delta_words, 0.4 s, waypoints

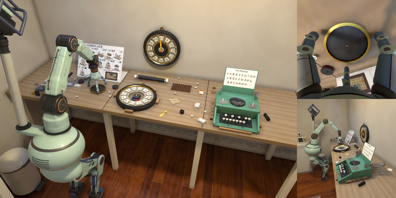R -439 1048 1570, 0 100 1, -24 -1 97, 142, tips 0 -81 146, 70 41 147, -70 41 147. Base. Camera 1858, -1 60 80, 100 2 0

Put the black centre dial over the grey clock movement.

R left 1 down 14 tipaway 0t500500500i500500500m499500500 B500500500
